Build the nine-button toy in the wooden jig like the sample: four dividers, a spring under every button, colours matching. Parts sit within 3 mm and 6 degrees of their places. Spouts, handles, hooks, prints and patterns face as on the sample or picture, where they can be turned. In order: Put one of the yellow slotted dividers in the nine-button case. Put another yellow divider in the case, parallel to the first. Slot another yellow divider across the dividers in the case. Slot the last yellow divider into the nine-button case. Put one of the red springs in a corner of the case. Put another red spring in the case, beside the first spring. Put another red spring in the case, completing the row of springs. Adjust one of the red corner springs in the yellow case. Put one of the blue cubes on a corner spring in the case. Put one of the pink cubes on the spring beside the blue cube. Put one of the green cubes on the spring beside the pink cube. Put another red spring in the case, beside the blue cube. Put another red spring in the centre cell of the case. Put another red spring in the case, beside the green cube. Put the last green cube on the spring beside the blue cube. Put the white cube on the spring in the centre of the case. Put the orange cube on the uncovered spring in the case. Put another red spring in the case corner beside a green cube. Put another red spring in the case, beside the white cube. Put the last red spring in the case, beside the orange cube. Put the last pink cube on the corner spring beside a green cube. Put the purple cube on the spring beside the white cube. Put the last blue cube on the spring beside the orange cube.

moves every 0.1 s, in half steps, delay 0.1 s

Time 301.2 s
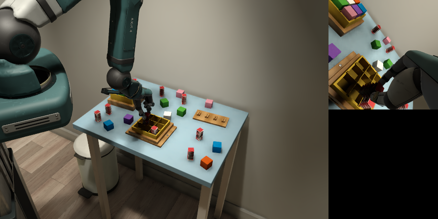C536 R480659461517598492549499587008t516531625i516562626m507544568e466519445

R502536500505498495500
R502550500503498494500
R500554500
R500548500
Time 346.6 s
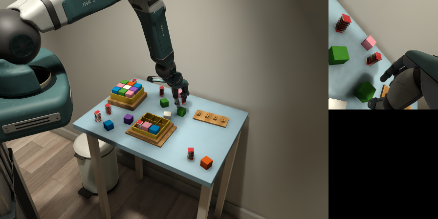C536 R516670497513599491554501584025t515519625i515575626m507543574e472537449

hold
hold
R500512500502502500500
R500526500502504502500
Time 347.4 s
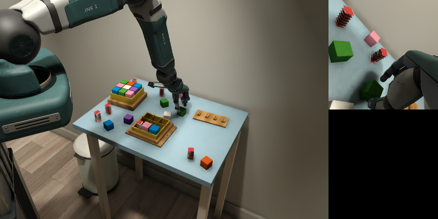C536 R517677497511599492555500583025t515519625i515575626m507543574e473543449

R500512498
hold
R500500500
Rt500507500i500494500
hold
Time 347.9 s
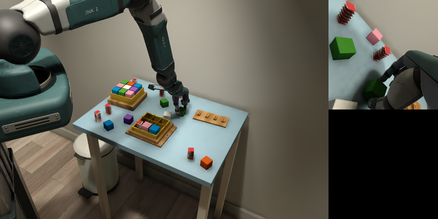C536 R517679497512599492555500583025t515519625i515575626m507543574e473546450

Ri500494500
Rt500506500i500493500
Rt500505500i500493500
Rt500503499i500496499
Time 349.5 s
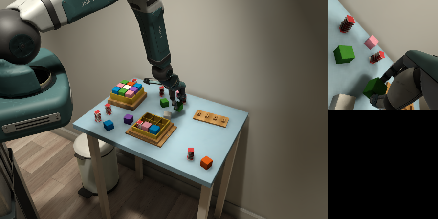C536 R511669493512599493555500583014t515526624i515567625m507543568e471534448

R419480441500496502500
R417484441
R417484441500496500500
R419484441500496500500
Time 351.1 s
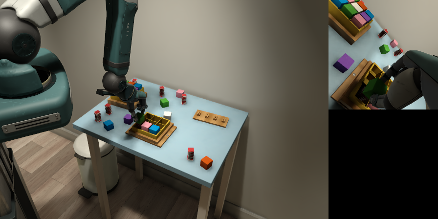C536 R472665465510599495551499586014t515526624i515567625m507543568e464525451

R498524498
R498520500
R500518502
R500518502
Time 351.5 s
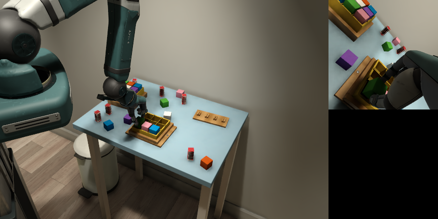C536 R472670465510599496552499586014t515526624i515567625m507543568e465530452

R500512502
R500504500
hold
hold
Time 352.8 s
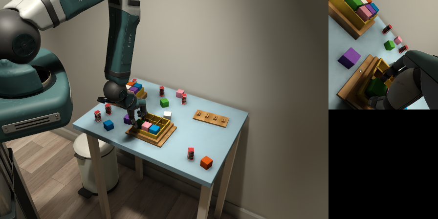C536 R472672465510599496552499586021t515522624i515572626m507543569e465533453

hold
hold
R507482495500504500500t500503500i500496499
R518468486502510502500t500504500i500494499m500500498
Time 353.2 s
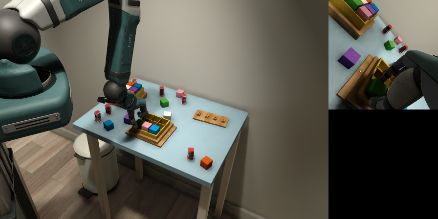C536 R472672465510599496552499586021t515522624i515572626m507543573e465533453

R534470472503520504500t500502500i500496500m499500500
R548484460505530507500t500503499i500496499m500500499
R556494455507534507500t500499500i500502500m500500502
R559496453509536507500t500499500
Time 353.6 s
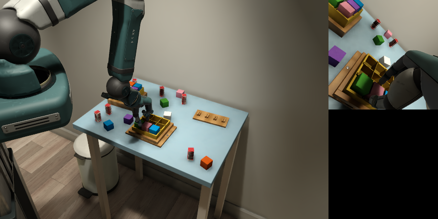C536 R478667460506600497563498578015t515525624i515568625m506543573e470528447

R559496451509536507500
R559496451509536505500
R559496451509536505500
R559496449509536505500
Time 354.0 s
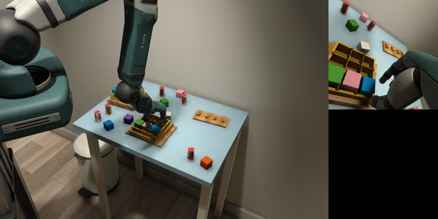C536 R490666451501600503581498558017t515524624i515569625m507543574e478527437

R559496447509536505500
R561496448509536505500
R561498448509536505500
R562498446510536503500
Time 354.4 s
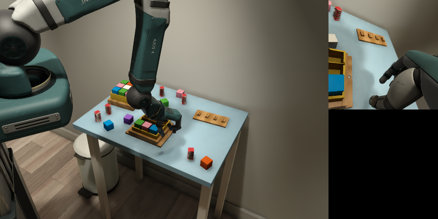C536 R502666441498599510594498535017t515524624i515570625m507543574e485526426

R562496444512536504500
R562496444512534504500
R555498451510530503500
R543498461508522501500
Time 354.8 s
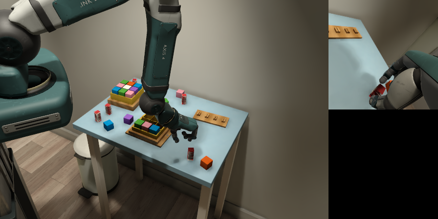C536 R515665431499598519600500509017t515524624i515570625m507543574e489526415

R523498477504512501500
R508500489
R501500496
hold
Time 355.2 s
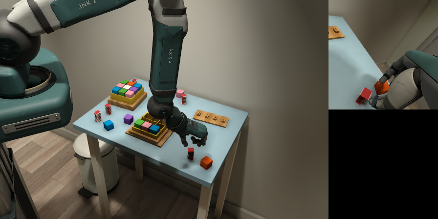C536 R521665426500597523600500498017t515524624i515570625m507543574e491526410

R500502500
R501512508502500500500
R500526516
R500536516504500499500
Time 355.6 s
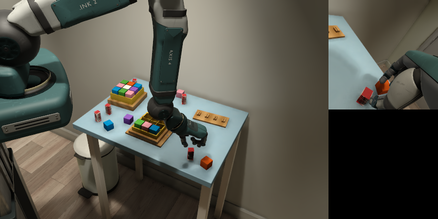C536 R521666427500597523600501498017t515524624i515570625m507543574e491527411

R498542512
R499536506
R500526502
hold
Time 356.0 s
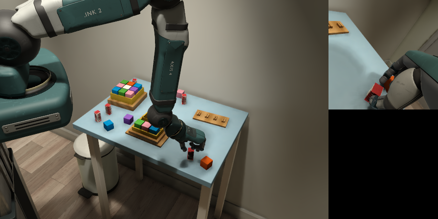C536 R521674429500597525600500498017t515524624i515570625m507543574e493535413

R500504500
hold
Rt500504500i500496500
hold
Rt500504500
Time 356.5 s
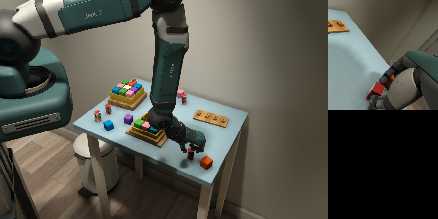C536 R521675429500597525600500498015t515526624i515568625m507543574e493537413

Rt500504500i500496500
Ri500496500
Rt500503500i500496500
Rt500503500i500496500
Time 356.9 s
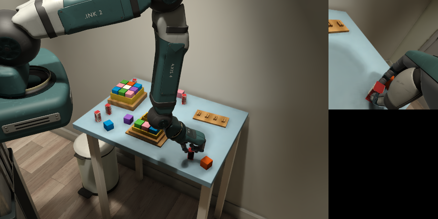C536 R521675429500597525600500498009t515530624i515564625m507543574e493537413

Rt500502499i500498499
Rt500503499i500497499m500500497
Rt500505499i500496499
Rm500500497
Rm500500497
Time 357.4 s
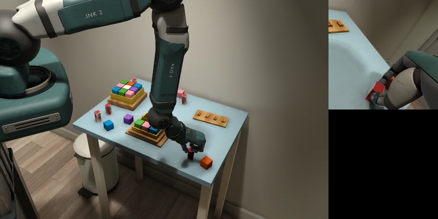C536 R521675429501597525600500498007t515531624i515563625m507543572e493537413

Ri501496499
hold
hold
R498478500
R494454503498498500500
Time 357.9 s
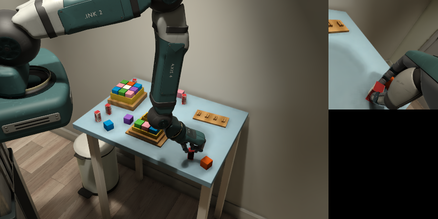C536 R521675429500597525600500498007t515531624i516563625m507543569e493537413

R476438515496488499500
R458436531492480499500
R438450544490472499500
R424468552490468497500
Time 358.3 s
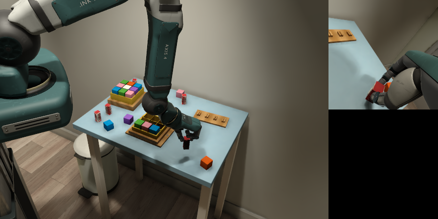C536 R515662433499598521600499508007t515531624i516563625m507543569e489525415

R420484556492466497500
R420490556492466497500
R422494554492466497500
R424496552492466497500
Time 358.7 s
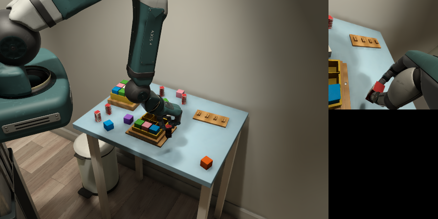C536 R498659443497599514594498533007t515531624i516563625m507543569e482520425

R426496553492466497500
R426494553494464497500
R427494551494464497500
R429494549494466497500
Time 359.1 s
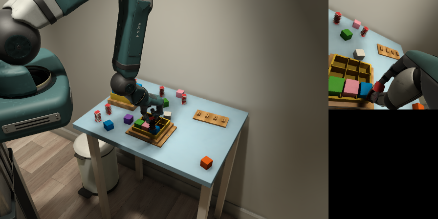C536 R483658453497600508583498556007t515531624i516563625m507543569e474519437

R429496547494466497500
R429498547495466495500
R429506547497464496500
R431518545497466496500
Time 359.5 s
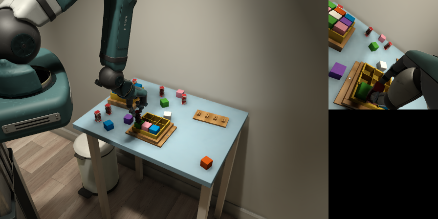C536 R469657463499600503566498575007t515531624i516563625m507543569e464518446

R442540539495468495500
R456560530495474495500
R476562515499484496500
R494550503500494498500
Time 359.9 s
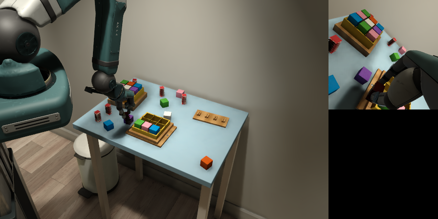C536 R459667469503600499549499587007t515531624i516563625m507543569e456526456

R509526495500500498500
R517506490498502498500
R520496488498502498500
R522494487497502496500
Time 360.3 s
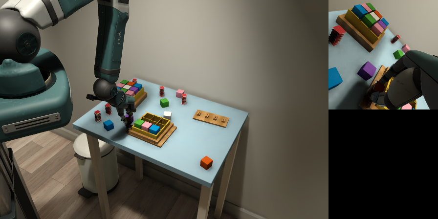C536 R461671468505600499548499588007t515531624i516563625m507543569e458533458

R522496487497500496500
R522500487497500496500
R517502490499500496500
R513498494
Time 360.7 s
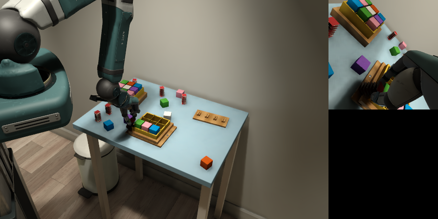C536 R465671466508600497548499587007t515531624i516563625m507543569e461532456

R502480498498498498500
R494456503498494498500
R500428502499492494500
R516414500497492492500
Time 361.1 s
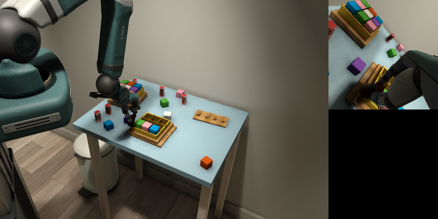C536 R465665466510599496546499589007t515531624i516563625m507543569e460527454

R549432496495498491500t501504499i500496499m500500499
R577464494495506491500
R594502494495508491500
R592528494495508491500
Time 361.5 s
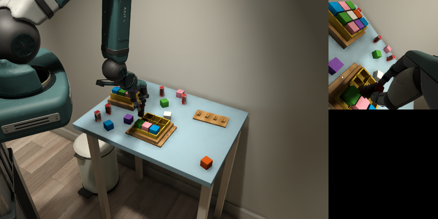C536 R477653465516598493546498589007t515531624i515563625m507544569e460513445

R573534494495506493500
R553524495497502494500
R529512496
hold
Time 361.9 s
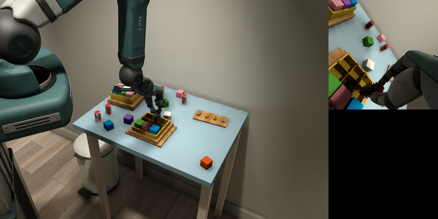C536 R491659464521597490549499587007t516531624i515563625m507544569e468518442

hold
R500500498
R500502498
R498516498500502502500t500503499i500497499
R499534496
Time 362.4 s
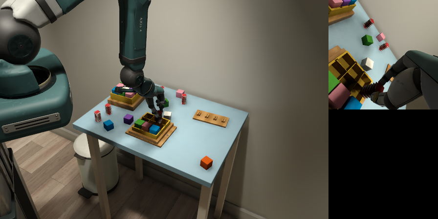C536 R492659464521597490549499587007t516531624i515563625m507544569e469519442

R501548496m500500501
R500552500t500503500i500498500
R500546502
R500534502t500502500
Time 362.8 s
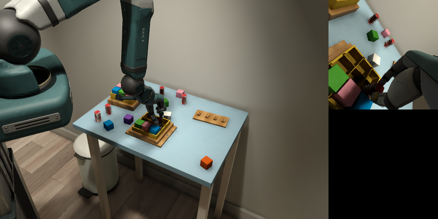C536 R492668463520597489550499587008t515530624i515563625m507544569e472528444

R502518502t500500499i500499499
Rt500499499i500500499
Rt500499500i500501500
Rt500499500i500501500
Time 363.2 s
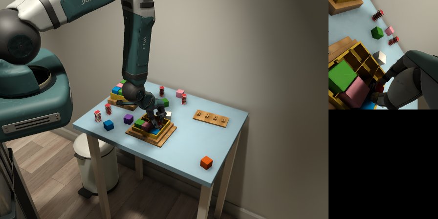C536 R492673464520597490550499587009t515530624i515563625m507544570e473533446

hold
R502500502
hold
hold
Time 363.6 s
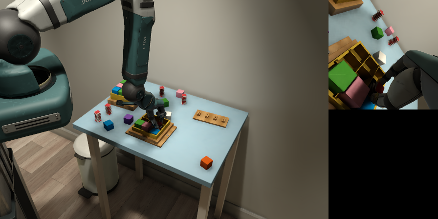C536 R492673464520597490550499587010t515529624i515564625m507544570e473533446

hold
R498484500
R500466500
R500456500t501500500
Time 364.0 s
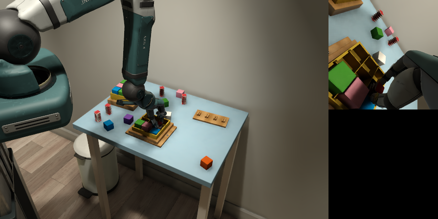C536 R492672464520597490550499587010t515529624i515564625m507544570e473532445

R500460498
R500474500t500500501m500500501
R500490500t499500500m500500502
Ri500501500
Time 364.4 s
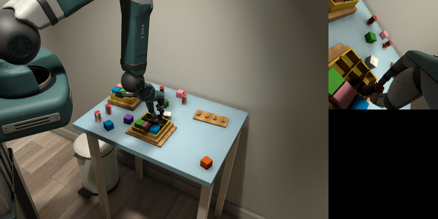C536 R492664464520597490550499587010t516529624i515564625m507544570e471524443

Rm499500502
Rm499500502
R502500502502502500500t500495500i500505500m499500502
R512498516509512505500m500500502
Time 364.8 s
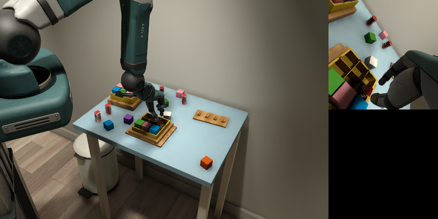C536 R492664464520597490550499587010t515529624i515565625m506543572e471524443

R522498529515520508500
R529498538519526511500
R531498542520526513500
R531496542523528511500
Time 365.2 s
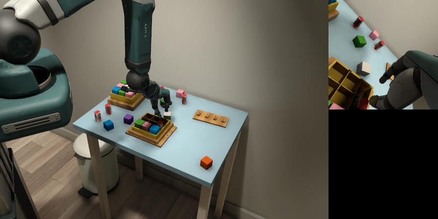C536 R496663471513599498562493578017t515524624i515570625m506543574e471524444

R529496542523526511500
R531498542522526513500
R531498542522526513500
R531498540524526513500
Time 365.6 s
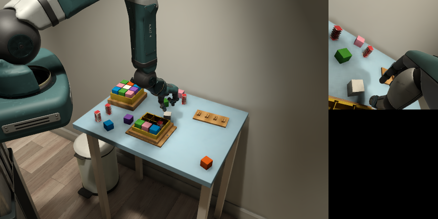C536 R502663481504599513577488563017t515524624i515570625m506543574e472527444

R531498540524526513500
R529498540524524513500
R531498542524524513500
R531498540524524513500
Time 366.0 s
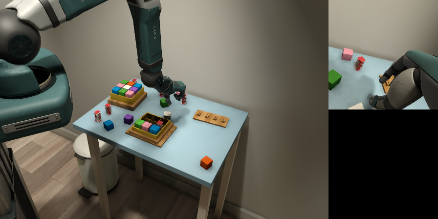C536 R508662490499595530588487545017t515524624i515570625m506543574e472530445

R529498540524524513500
R529498540524522513500
R529500540524522515500
R531500542524522515500
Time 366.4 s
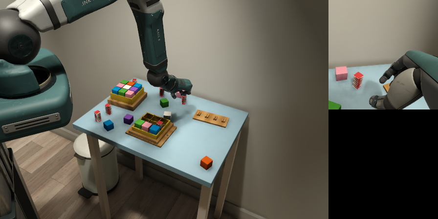C536 R515662500495588546596491527017t515524624i515570625m506543574e473534447

R531500542526522516500
R527500538524520513500
R524500531520518513500
R516498518513510508500
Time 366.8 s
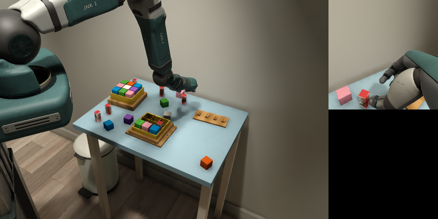C536 R520662509495578562599498511017t515524624i515570625m506543574e473540448

hold
hold
hold
R501510510
R499522522502498500500
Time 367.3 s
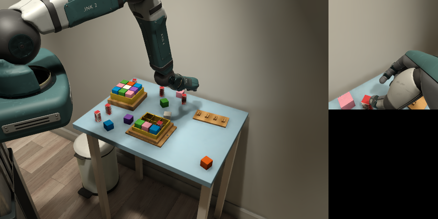C536 R522661511495576565600500508017t515524624i515570625m506543574e473542449

R496534530504498501500
R496540530504498501500
R497542522
R498540514502500500500
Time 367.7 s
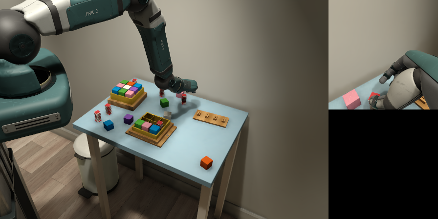C536 R521668516494574567600500509017t515524624i515570625m506543574e472550451

R499532506
R500524500
R500512498
hold
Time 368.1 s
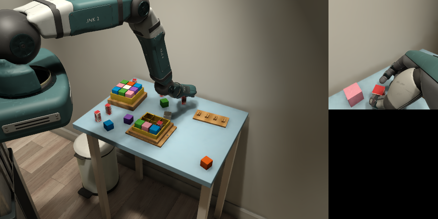C536 R521675518493574567600500509017t515524624i515570625m506543574e472557452

hold
Rt500505500i499496500
hold
Rt500505500i500496500
R500500500t500504500i500495500
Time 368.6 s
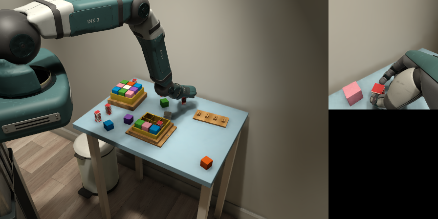C536 R521675518493574567600500509012t515528624i515567625m506543574e472558452

Rt500504500i501495500
Ri500495500
Rt500499500i500499500
Rt500503499i500496499m500500499
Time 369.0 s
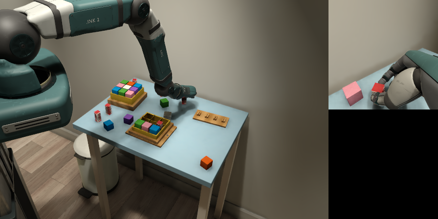C536 R521675518493574567600500509008t515530625i515563626m506543574e472558452

Rm500500497
Rt501506499i501495499
Rm500500497
Rm500500497
Rt500504499
R500496500m500500498
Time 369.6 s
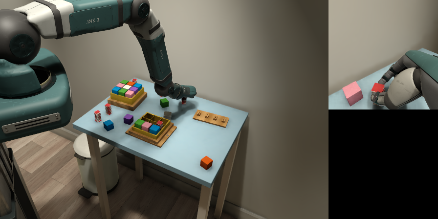C536 R521675518493574567600500509007t515531624i516563626m506544570e472558452

R498478498498498498500
R491458495496496497500
R472452484489490494500
R453456474481482489500
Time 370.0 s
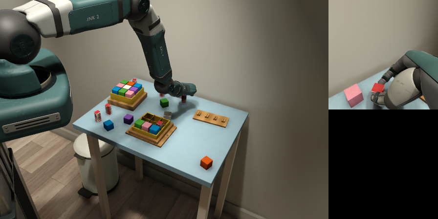C536 R520671517493575566599499510007t515531624i516562626m506544569e472553452

R442468466478476487500
R436482463476476487500
R434490463477474489500
R434494465477474489500
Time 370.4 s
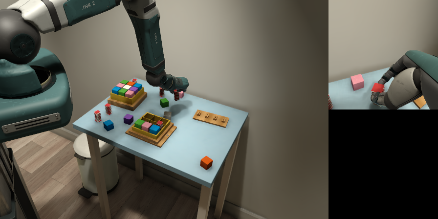C536 R509664510491584553596494526007t515531624i516562626m506544568e469540452

R434496465477474489500
R434496465479474489500
R434496465480472487500
R434498465479472489500
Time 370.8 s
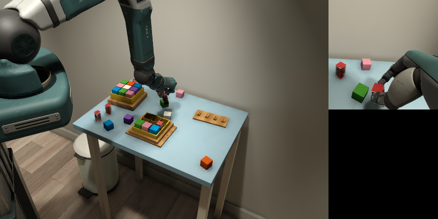C536 R496663501491592537589491545007t515531624i516562626m506544568e466532452

R436498465481472489500
R436496465481472489500
R438496466481472489500
R438498467483472490500
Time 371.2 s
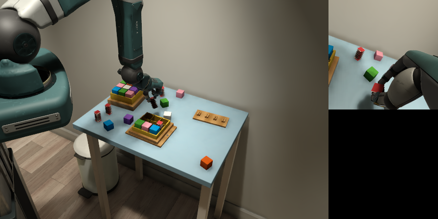C536 R483663493493597522577491563007t515531624i516562626m506544568e461527453

R440500468483470490500
R440502468483470490500
R442508468483470490500
R447516471485472492500
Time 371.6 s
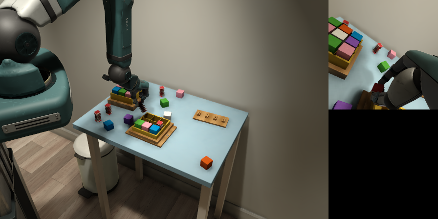C536 R470663485498600509561495579007t515531624i516562626m506544568e457524455

R466530479491482495500
R489538490494492497500
R505524495t501504499i500496499
R513502492498500498500
